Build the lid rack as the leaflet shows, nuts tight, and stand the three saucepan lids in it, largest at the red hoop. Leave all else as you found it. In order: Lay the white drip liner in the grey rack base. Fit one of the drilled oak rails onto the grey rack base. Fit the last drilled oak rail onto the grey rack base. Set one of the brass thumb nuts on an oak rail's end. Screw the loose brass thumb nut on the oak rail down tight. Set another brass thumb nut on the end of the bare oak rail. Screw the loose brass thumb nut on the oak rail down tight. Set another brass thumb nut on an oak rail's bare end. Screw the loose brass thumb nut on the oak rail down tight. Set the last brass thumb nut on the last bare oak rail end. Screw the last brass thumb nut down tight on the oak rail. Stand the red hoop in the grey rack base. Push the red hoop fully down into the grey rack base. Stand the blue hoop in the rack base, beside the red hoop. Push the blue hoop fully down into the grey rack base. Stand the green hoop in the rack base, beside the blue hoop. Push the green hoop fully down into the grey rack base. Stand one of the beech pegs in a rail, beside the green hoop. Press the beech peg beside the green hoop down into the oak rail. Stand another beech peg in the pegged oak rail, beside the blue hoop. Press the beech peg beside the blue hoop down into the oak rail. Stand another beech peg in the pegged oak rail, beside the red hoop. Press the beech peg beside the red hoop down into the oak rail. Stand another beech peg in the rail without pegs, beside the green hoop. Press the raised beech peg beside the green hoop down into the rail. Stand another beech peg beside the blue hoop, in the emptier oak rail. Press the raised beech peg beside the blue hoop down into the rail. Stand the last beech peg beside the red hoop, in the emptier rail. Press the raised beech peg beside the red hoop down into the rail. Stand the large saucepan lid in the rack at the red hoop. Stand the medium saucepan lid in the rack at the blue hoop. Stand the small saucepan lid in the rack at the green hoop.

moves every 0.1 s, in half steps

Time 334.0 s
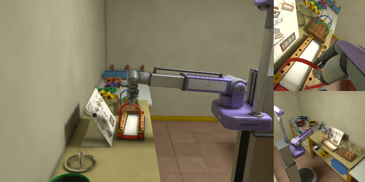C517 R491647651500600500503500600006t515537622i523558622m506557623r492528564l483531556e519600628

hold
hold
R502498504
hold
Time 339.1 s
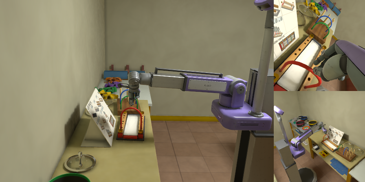C517 R493649651500600501500499600000t515543623i524559622m506552624r491531579l482532570e521601628

R502526502t501513494i499498500m499493496r501499496l501500498
R502528502t503523488i498492498m498488493l502499496
R502528502t501515493i499495499m499492495r500499496
R502530502t499501499i500501500m501498499r500499496l502500496
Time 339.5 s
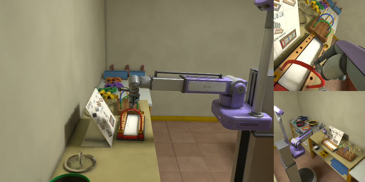C517 R493655651501600501500499600000t516551619i523559622m505546620r492530575l483531566e521606628

R500526502t500501500m502501501r500499496l501499496
R502516502t499501500m501499501r500499496l501500497
R502506502t499502499i500498500m500499500r500500496l500500499
Rt499503498i500497499l500501501
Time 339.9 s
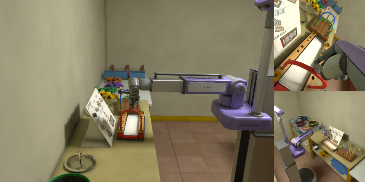C517 R493658651501600501501499600000t518550620i523560622m506547621r492530571l483531563e521609628

Rt499505498i500496499m500499499r500500498
Rt499506497i499496499
R502486502t498498501i499500500m500502501r500499496l501500498
R502468502t498498501r500500496l501500499
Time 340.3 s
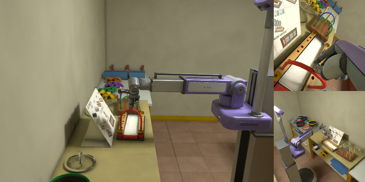C517 R493657651501600501500499600000t518550620i523560622m506547621r492530571l483531563e521609628

R502460496r500500498l501500500
R501468486i500499500l500500502
R501478482
hold
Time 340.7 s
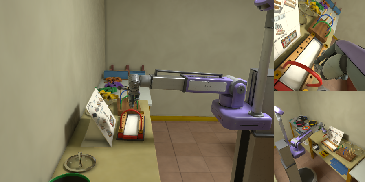C517 R493651648500600501500499600000t518549620i523561623m506547622r492530570l483531562e521603626

Ri500499500r499500500
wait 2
Rt498498501m500503501l501500502
Rt498490501i500502500m500510501r500501503l501500504
Rt498483502i500504501m500515502r500500505l500501506
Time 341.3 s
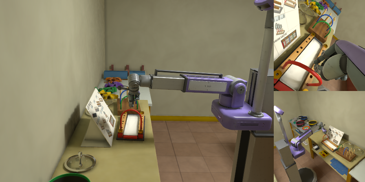C517 R493651648500600501500499600000t517546620i523562623m506552622r491530573l483531565e521603626

Rt498480502m500516502r500500505l500501506
Rt498487501i500503500m501511500r500501503l500502505
Rr500501502l500501502
Rr500501501l500501502
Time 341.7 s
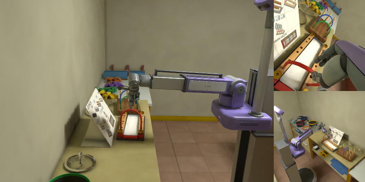C517 R493651648501600501500499600021t515530622i523565623m507566622r492531578l482532569e521603626

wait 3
R502500500
R502502496
R502508494
R502516498
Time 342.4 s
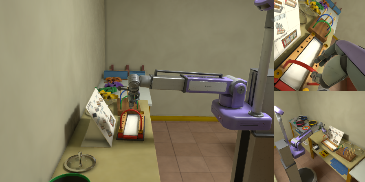C517 R493652647500600501501499600021t515529622i523565623m507566622r491531578l482532570e521604625

R502522500
R502524502
R502518502
hold
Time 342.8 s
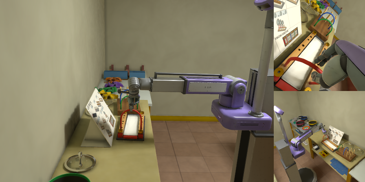C517 R493657647501600501500499600021t515529622i523565623m507566622r491531578l482532570e521608625

hold
hold
Rt500502500i500496499m500499500
Rt500505500i500493499m500496500
Rt500505500
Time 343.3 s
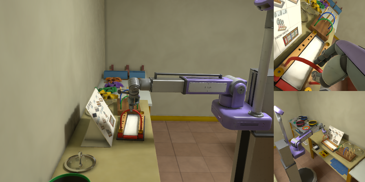C517 R493657647501600501500499600017t515531622i523562623m507565622r491531578l482532570e521608625

Rt500505500i500497499m500496500
Rt500504500i500501500m500496500
Rt500504500i500502500m500496500
Rt500499500m500496500
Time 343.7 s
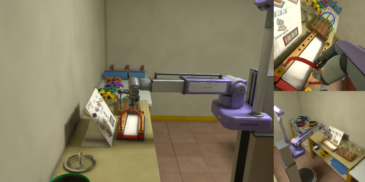C517 R493657647501600501500499600009t515536622i524561622m507560623r491531578l482532570e521608625

Rt501503498i500497499m500499499
Rt501510496i499493499m499496498r500499496l501499498
Rt502517493i499490498m499493497l502499496
Rm499493497r500499496
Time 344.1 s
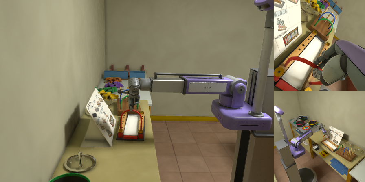C517 R493657647500600501500499600006t515538621i524558622m506558622r492530575l483531567e521608625

R503498508t502516494i499491498m500493497r500499496l502500496
R501500512m500493497r500499496l501499496
R501500516r500499496l501499496
R501500516r500499496l501499496
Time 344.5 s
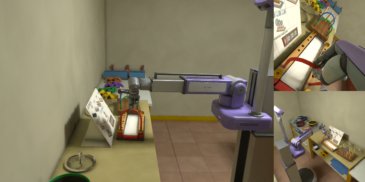C517 R493657649500600501501499600005t515537621i524558622m507558622r492529571l483530562e521608626

R501502518r500499496l501500496
R501502516r500499496
Rr500499496l500500498
Rt502516493r500500496l500500498
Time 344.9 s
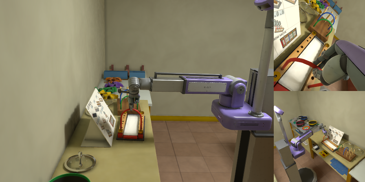C517 R493657651500600501501499600005t515537621i524558622m507558622r492528568l484530559e521608628

R502500502
hold
Rr500500497l500501500
Rt501508497i499496499m499497499r500500499
Rt500500501i499500500m500499500r500500501l500500501
Rt500499500i500501500m500501500r500500501l500499501
hold
Rt500500499i500501500m500501499
Rt500499499i500501500m500502499
Rt500497500i500503501m500503500
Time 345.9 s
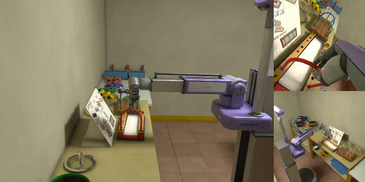C517 R493657651501600501500499600010t515535621i524560622m507560622r492528566l483530557e521608628

hold
R502486502t500499500i500503500r500500502l500500502
R502466502t500499500r499501506l500501505
R502448502l500502510
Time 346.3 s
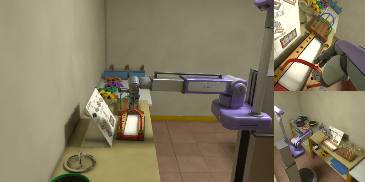C517 R493656651500600501500499600014t515533621i524563623m507562622r492528567l483530558e521606628

R502444502m500501501r500500505
R500454500t500499501r500501503l500501505
Rr500501503
R502492502l500501502
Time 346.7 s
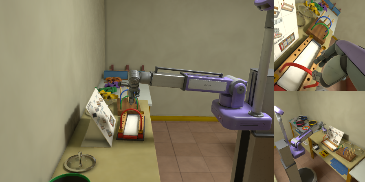C517 R493646651500600501500499600016t515532622i524563623m507563623r492529574l482532566e521599628

Rr500501502l500501502
Rr500501502l500501502
Rt500503500i500497500m500498500l500500503
Rt500506500i500494499m500494500
hold
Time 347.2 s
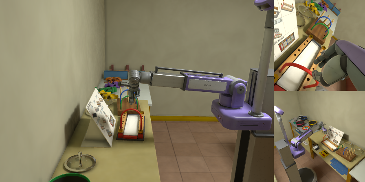C517 R493646651501600501500499600012t515534622i524561623m507561623r492531578l482532570e521599628

Rt500505500i500495499m500494500
Rt500505500i500495499m500494500
Rt500505500i500495499m500494500
R502500502t500505500i500496499
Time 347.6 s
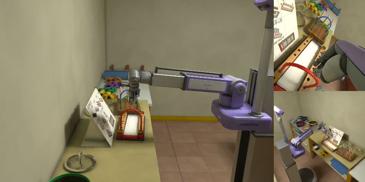C517 R493646651501600501500499600000t515540622i524554621m507553623r492531578l482532570e521599628

R502508502t501505498i499497499m499497499
R502518502t502514494i498493498m499492496r500499497l501500498
R502526502t503522488i497489495m498488493r500499496l501499496
R502528502t502516493i498492497m499491496r500499496l502499496
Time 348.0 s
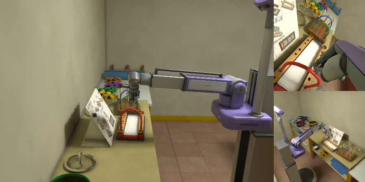C517 R493650651500600501500499600000t515544621i524551620m505550622r492530576l482532568e521602628

R502528502t501505498i499498499m501497499r500499496l502500496
R502528502t501501500i499499500m503501501r500499496l502500496
R500528502t500501499i500499499r500499496l501499496
R500526502r500499496l500500498
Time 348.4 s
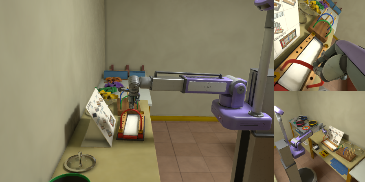C517 R493655651500600501500499600000t516544621i524552620m506550622r492529572l484531563e521607628

R500522502t500506498i499497499m500498499r500500497l499500501
Ri499496499r500501499l500501503
Rr500501501
Rt501507498i499497499l500500503
hold
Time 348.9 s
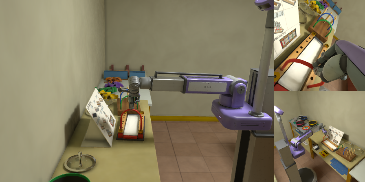C517 R493655651500600501501499600000t515543621i524551620m506553623r492530572l483531564e521607628

R500504500t501505498i499499500m500496498r499500500l500500502
R500482502t500497499i500505501m500503499r499500502l500501502
R499464516t500488501i500513503m500511500r499501503l500500504
R497454544500498502500t500485501i500513502m500514500r500501503l500500504
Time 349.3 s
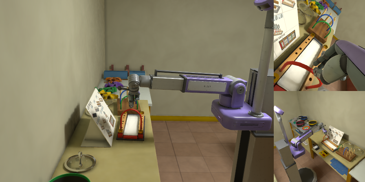C517 R493651653500600501500499600007t515537621i524559622m506559623r491531575l482531567e521604629

R498464576i500511501m500511500r500501503l500501504
R496482609i500505500
R495494627500498500500t500498500
R492498635
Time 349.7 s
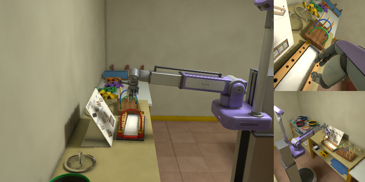C517 R491648674500600500499500600023t515528622i524566623m506567623r491531578l482532570e521601645

R494500635500496500500
R494500635
R494500635
R494500635502498502500
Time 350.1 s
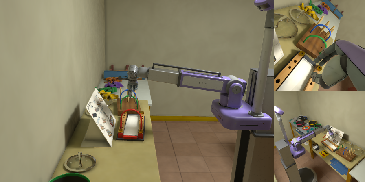C517 R490648700500600500497500600023t515528622i524566623m506567623r491531578l482532570e519601667

R494500635
R494500635502496502500
R492500633
R494500631
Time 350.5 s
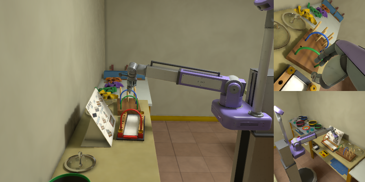C517 R488649727500600500495500600023t515528622i524566623m506567623r491531578l482532570e518601690

R494500633502498500500
R494500633500496500500
R492500633
R492500633502498502500
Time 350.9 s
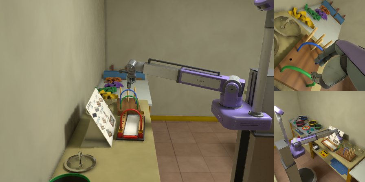C517 R486649753500600499493501600023t515528622i524566623m506567623r491531578l482532570e515601713

R494500631502498502500
R495500627
R494500613502498500500
R494500589502498500500
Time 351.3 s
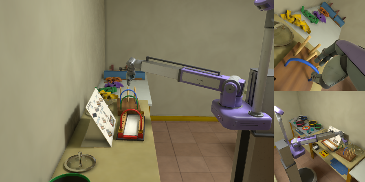C517 R485649777500600500492500600023t515528622i524566623m506567623r491531578l482532570e513601735

R498500554
R502498522
R500498504
hold
hold
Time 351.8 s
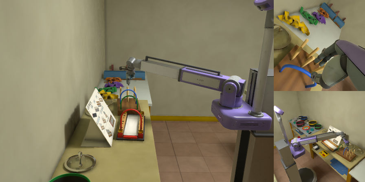C517 R485650782500600500492500600023t515528622i524566623m506567623r491531578l482532570e512601741

hold
hold
R502498498
R502498496
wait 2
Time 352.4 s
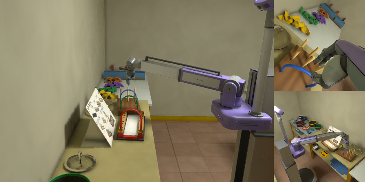C517 R484650781500600500492500600023t515528622i524566623m506567623r491531578l482532570e512602741

hold
R504516498
R504536500
R502550500500498500500
R502550500
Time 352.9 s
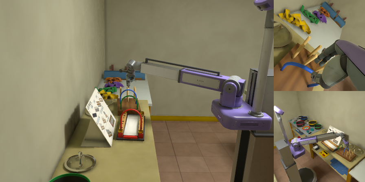C517 R485656781500600500491500600023t515528622i524566623m506567623r491531578l482532570e513607741

R502544500
R502532500
R502518500
hold
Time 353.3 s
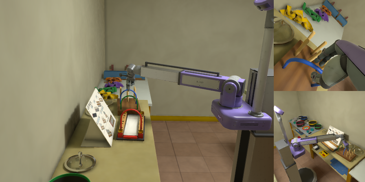C517 R485663781500600500491500600023t515528622i524566623m506567623r491531578l482532570e513613741

hold
hold
Rt500504500i500498500m500497500
Rt500506500i500497500m500495500
Ri500497500
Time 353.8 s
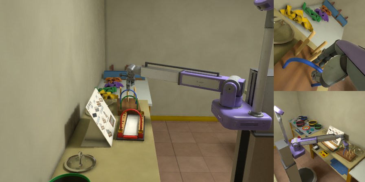C517 R485663781500600500491500600017t515532622i524564623m506563623r491531578l482532570e513613741

Rt500505500i500497500m500495500
Rt500504500i500497500m500495500
Rt500504500i500497500m500495500
Ri500496499
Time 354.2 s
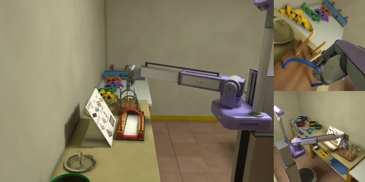C517 R485663781500600500491500600009t515536622i524560622m507559623r491531578l482532570e513613741

Rt500499500i500496499m500501500
Rt500504498i500499500m500497499
Rt501511496i499498500m499494498r500499497l501500498
Rt502516494i499495499m499492497r500499496l502499496
Ri499494498m499492496r500499496
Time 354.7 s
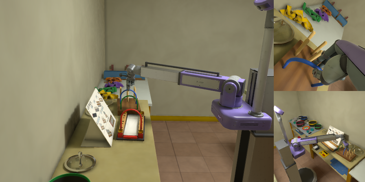C517 R485663781500600500491500600006t515537622i524559622m506559623r491531576l482532568e513613741

R502484498t501515494i499493498m500490496r500499496l502499496
R502462498r500499496l501499496
R502438498r500499496l501499496
R504424494r500499496l501499496
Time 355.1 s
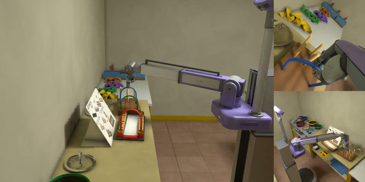C517 R485655781500600500491500600006t515537622i524558622m507558623r492529571l484530562e513608741

R506414471498502502500r500499496l501500497
R507412433r500499496
R511410403500504500500r500499496l500501498
R512410391
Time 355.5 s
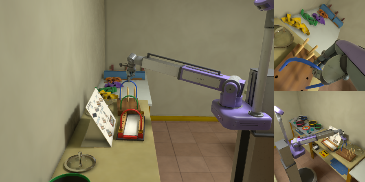C517 R486638768499600500493500600006t515537622i524558622m507558623r492528568l484530558e514594731

R512416385500504500500r500500496l500501499
R513428379500504500500
R515460373498506500500
R514498367498506498500
